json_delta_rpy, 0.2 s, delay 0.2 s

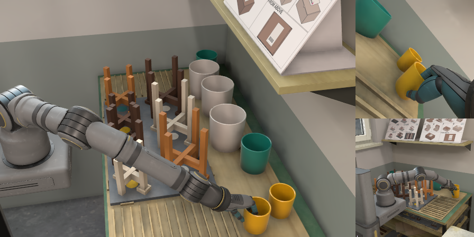R 650 -291 53, 26 -2 -97, 96 -9 26, 0, tips 13 30 104, 20 42 106, 6 43 105. Base. Camera 326 -963 929, 16 79 -59, 98 -20 -1

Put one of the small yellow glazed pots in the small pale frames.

{"arm": {"position": {"x": -29.2, "y": 2.1, "z": 25.5}, "rotation": {"roll": 4.9, "pitch": 4.8, "yaw": 0.8}, "thumb": {"thumb_x": -0.2, "thumb_y": 2.3, "thumb_z": -1.2}}}
